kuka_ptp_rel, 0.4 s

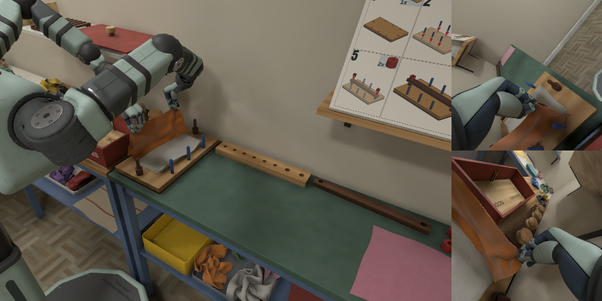R joints 111 5 28 60 -13 -48 -74, 590 -18 151, 1 -1 -100, 1 100 -1, 0, tips 11 36 105, 18 45 106, 2 41 105, -11 38 102. L joints 124 19 45 117 8 -13 -80, 389 -20 152, -1 -2 -100, 1 100 -2, 0, tips 13 -34 105, 19 -41 105, 4 -40 107, -11 -39 102. Torso joints 722. Base. Camera -174 -743 694, 69 44 -58, 55 -84 2

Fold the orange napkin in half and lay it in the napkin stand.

R: PTP_REL {A1 -1.04, A2 0.93, A3 -1.73, A4 -0.31, A5 -0.72, A6 -0.60, A7 -1.53}
R: GRIP(0.5)
L: PTP_REL {A1 -3.09, A2 -2.45, A3 0.54, A4 -1.80, A5 -1.32, A6 2.15, A7 -0.01}
